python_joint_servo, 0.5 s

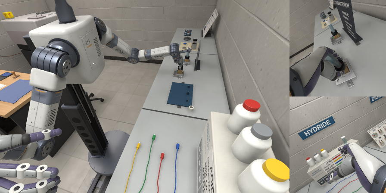R joints -20 28 96 129 91 -81 47, 262 -539 1273, 82 45 -35, 54 -82 21, 96, tips 15 -12 123, 21 106 124, 4 106 125, -13 107 122, -28 104 102. L joints 33 27 -17 78 -4 -91 87, 636 426 925, 20 -3 -98, -20 -98 -1, 36, tips 16 -20 124, 24 -71 126, 6 -71 125, -10 -43 56, -22 -42 51. Torso joints 798. Base. Camera 464 -655 1513, -11 75 -65, 99 9 -6
right.servo_j([-0.344, 0.495, 1.669, 2.245, 1.583, -1.419, 0.814])
right.gripper.move(0.096)
right.move_thumb(0.015, -0.012, 0.123)
right.move_index(0.021, 0.106, 0.124)
right.move_middle(0.004, 0.106, 0.125)
right.move_ring(-0.013, 0.107, 0.122)
right.move_little(-0.028, 0.104, 0.102)
left.servo_j([0.571, 0.478, -0.302, 1.364, -0.068, -1.585, 1.523])
left.gripper.move(0.036)
left.move_thumb(0.016, -0.020, 0.124)
left.move_index(0.024, -0.071, 0.126)
left.move_middle(0.006, -0.071, 0.125)
left.move_ring(-0.010, -0.043, 0.056)
left.move_little(-0.022, -0.042, 0.051)
torso.move(0.798)
base.move(0.000, 0.000, 0.000)

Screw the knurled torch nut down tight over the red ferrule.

right.servo_j([-0.344, 0.495, 1.668, 2.246, 1.582, -1.418, 0.815])
left.servo_j([0.569, 0.475, -0.303, 1.357, -0.070, -1.576, 1.526])
left.gripper.move(0.020)
left.move_thumb(0.017, -0.033, 0.122)
left.move_index(0.023, -0.065, 0.124)
left.move_middle(0.007, -0.065, 0.124)
left.move_ring(-0.010, -0.044, 0.056)
left.move_little(-0.021, -0.041, 0.052)
